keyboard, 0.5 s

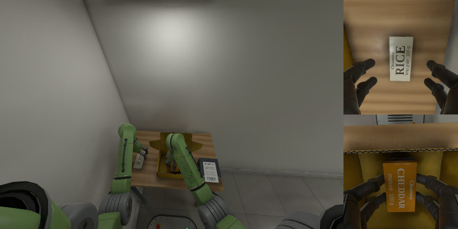R 21 737 308, 1 100 -1, -100 1 5, 46, tips 18 -31 146, 18 31 146, -18 31 146, -18 -31 146. L -225 719 358, 1 100 0, -99 1 10, 89, tips 18 53 147, 18 -53 147, -18 -52 147, -18 53 147. Base. Camera 1664, 0 70 72, 100 0 0

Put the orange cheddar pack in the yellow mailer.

R> a1 f27 x15
